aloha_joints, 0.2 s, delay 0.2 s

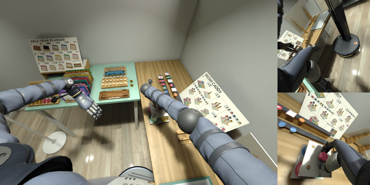R joints 57 -12 -78 31 30 -98 134, 577 -41 121, 0 0 -100, 7 -100 0, 36, tips 15 21 124, 24 73 125, 6 72 125, -10 41 61, -22 40 55. L joints 54 68 -81 76 120 -76 -117, 408 408 170, 0 0 -100, 38 92 0, 96, tips 15 34 108, 21 -127 110, 4 -128 111, -12 -128 107, -30 -123 86. Torso joints 912. Base. Head 12 50. Camera 125 16 799, 63 13 -77, 21 -98 0
[0.942, 1.181, -1.421, 1.327, 2.088, -1.323, -2.041, 1.00, 0.015, 0.034, 0.108, 0.021, -0.127, 0.110, 0.004, -0.128, 0.111, -0.012, -0.128, 0.107, -0.030, -0.123, 0.086, 0.994, -0.215, -1.365, 0.548, 0.525, -1.707, 2.343, 0.37, 0.015, 0.021, 0.124, 0.024, 0.073, 0.125, 0.006, 0.072, 0.125, -0.010, 0.041, 0.061, -0.022, 0.040, 0.055, 0.912, 0.000, 0.000, 0.000, 0.208, 0.872]

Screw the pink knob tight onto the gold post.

[0.941, 1.182, -1.421, 1.328, 2.088, -1.322, -2.041, 1.00, 0.015, 0.034, 0.109, 0.021, -0.127, 0.110, 0.004, -0.128, 0.111, -0.012, -0.129, 0.107, -0.029, -0.123, 0.087, 0.964, 0.012, -1.482, 1.000, 0.440, -1.631, 2.090, 0.38, 0.015, 0.021, 0.124, 0.023, 0.072, 0.125, 0.006, 0.073, 0.125, -0.010, 0.041, 0.064, -0.021, 0.039, 0.058, 0.912, 0.000, 0.000, 0.000, 0.208, 0.872]
